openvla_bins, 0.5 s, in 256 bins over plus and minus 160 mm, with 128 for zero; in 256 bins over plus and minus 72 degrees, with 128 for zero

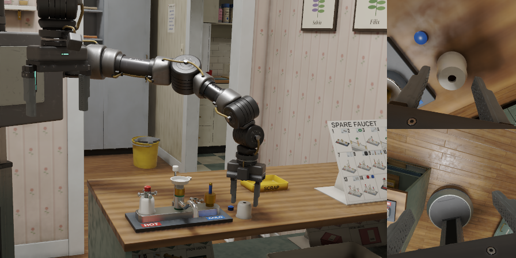R -269 -43 979, -4 98 19, -65 12 -75, 110. L 158 222 1518, -3 98 19, 92 10 -37, 60. Base. Camera 550, 4 -98 -19

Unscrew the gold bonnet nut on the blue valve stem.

128 128 128 128 128 128 255 90 71 112 127 145 131 100 128 128 128
